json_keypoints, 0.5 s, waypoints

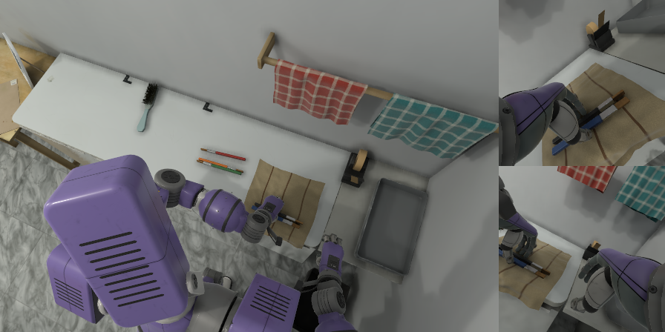R 315 -279 882, 26 16 -95, 97 -1 26, 42, tips 15 18 125, 21 75 125, 4 75 125, -13 76 122. L 379 -89 818, 0 0 -100, -100 9 0, 30, tips 15 -24 125, 22 -69 125, 4 -70 126, -12 -69 122. Base. Camera 144 -190 1965, 30 21 -93, 39 -92 -8
{"right": {"points": [284.5, -298.8, 996.0, 285.4, -278.7, 873.7, 345.3, -279.4, 889.8], "thumb": [14.9, 18.3, 124.9], "index": [21.1, 75.5, 125.0], "middle": [4.2, 75.1, 125.5], "ring": [-12.6, 76.0, 121.7]}, "left": {"points": [378.4, -89.0, 937.8, 354.2, -87.0, 817.7, 403.8, -91.4, 818.0], "thumb": [15.2, -24.2, 124.7], "index": [21.6, -68.6, 125.4], "middle": [3.8, -69.5, 125.6], "ring": [-12.3, -69.3, 121.6]}, "base": [0.0, 0.0, 0.000]}

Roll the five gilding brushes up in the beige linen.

{"right": {"points": [284.5, -298.8, 996.1, 285.2, -278.7, 873.7, 345.6, -279.4, 889.9], "thumb": [15.1, 17.6, 124.5], "middle": [4.2, 75.3, 125.5]}, "left": {"points": [380.7, -84.6, 955.8, 356.1, -82.1, 835.8, 406.1, -85.8, 835.9], "thumb": [15.4, -24.5, 124.8], "index": [21.6, -68.7, 125.4], "middle": [3.8, -69.8, 125.6], "ring": [-12.3, -69.5, 121.6]}}
